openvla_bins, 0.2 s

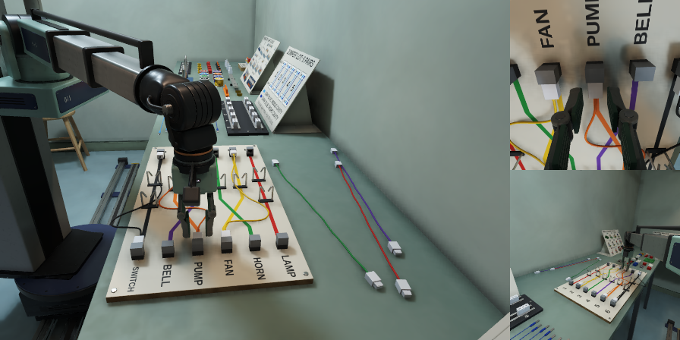R -106 104 605, -4 90 44, -99 4 -16, 28. Camera 415, 4 -90 -44

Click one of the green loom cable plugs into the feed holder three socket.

139 104 142 128 127 127 74
